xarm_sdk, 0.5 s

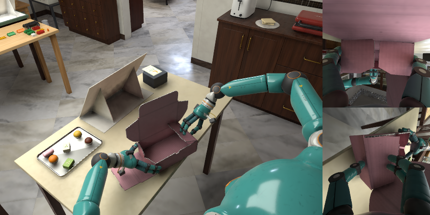R 549 -100 87, -4 67 -74, -4 74 67, 50, tips 0 -34 145, 12 33 146, -12 32 146. L 550 106 36, 3 -89 -46, 100 3 0, 126, tips 0 84 139, 12 -80 142, -12 -82 141. Base. Camera -60 413 897, 65 -40 -64, -51 -86 1
right.set_servo_cartesian([548.6, -100.2, 87.2, 137.8, 0.0, -176.8])
right.set_gripper_position(335)
right.move_thumb(0.0, -34.3, 144.9)
right.move_index(11.5, 33.5, 146.1)
right.move_middle(-11.5, 31.6, 146.2)
left.set_servo_cartesian([550.2, 105.7, 35.9, -180.0, 62.3, 91.7])
left.set_gripper_position(850)
left.move_thumb(0.0, 84.0, 139.0)
left.move_index(11.5, -79.9, 142.2)
left.move_middle(-11.5, -81.6, 141.1)
base.move(0.0, 0.0, 0.0)

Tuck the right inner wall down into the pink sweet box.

right.set_servo_cartesian([548.3, -92.6, 79.0, 152.7, -0.3, -176.2])
right.set_gripper_position(347)
right.move_thumb(0.0, -34.9, 146.1)
right.move_index(11.5, 33.8, 147.1)
right.move_middle(-11.5, 34.1, 146.1)
left.set_servo_cartesian([550.3, 103.8, 34.7, -180.0, 62.3, 91.7])
left.move_thumb(0.0, 76.6, 142.9)
left.move_index(11.5, -66.3, 147.7)
left.move_middle(-11.5, -77.9, 143.1)
base.move(0.0, -0.1, 0.0)
